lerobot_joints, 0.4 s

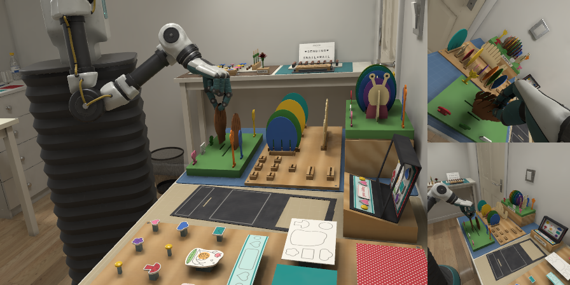R joints -6 8 128 -18 -88 20, 370 -331 132, 0 -18 -98, 90 -42 8, 0, tips 15 41 124, 23 54 125, 6 53 125, -10 43 56, -22 42 51. Torso joints 456. Base. Camera 231 -1397 383, 10 94 -31, 99 -14 -9
{"j1.pos": -5.7, "j2.pos": 8.1, "j3.pos": 128.2, "j4.pos": -17.6, "j5.pos": -88.1, "j6.pos": 20.4, "grip.pos": 0, "thumb_x.pos": 15.1, "thumb_y.pos": 41.5, "thumb_z.pos": 124.1, "index_x.pos": 23.0, "index_y.pos": 53.8, "index_z.pos": 125.1, "middle_x.pos": 5.8, "middle_y.pos": 53.1, "middle_z.pos": 125.1, "ring_x.pos": -10.2, "ring_y.pos": 42.6, "ring_z.pos": 55.9, "little_x.pos": -21.9, "little_y.pos": 42.3, "little_z.pos": 50.9, "t1.pos": 455.7, "forward.pos": 0.0, "left.pos": 0.0, "turn_left.pos": 0.0}

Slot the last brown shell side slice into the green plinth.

{"j1.pos": -6.4, "j2.pos": 7.8, "j3.pos": 127.3, "j4.pos": -17.9, "j5.pos": -86.3, "j6.pos": 20.9, "grip.pos": 0, "thumb_x.pos": 17.1, "thumb_y.pos": 62.5, "thumb_z.pos": 115.1, "index_x.pos": 21.0, "index_y.pos": 43.5, "index_z.pos": 121.0, "middle_x.pos": 5.2, "middle_y.pos": 42.3, "middle_z.pos": 119.3, "ring_x.pos": -10.7, "ring_y.pos": 42.1, "ring_z.pos": 56.5, "little_x.pos": -21.1, "little_y.pos": 41.5, "little_z.pos": 51.5, "t1.pos": 455.7, "forward.pos": -0.1, "left.pos": -0.1, "turn_left.pos": 0.0}
